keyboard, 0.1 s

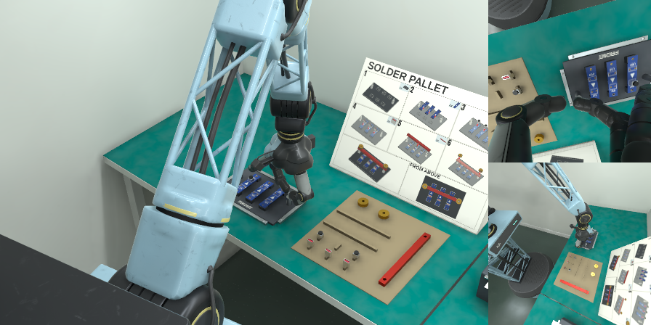R 47 962 1128, -3 100 5, -50 -6 86, 10, tips 0 -18 158, 30 122 159, 0 16 160, -30 125 157. Camera 1022, -4 61 79, 100 6 0

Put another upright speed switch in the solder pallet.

> d11 s13 q8
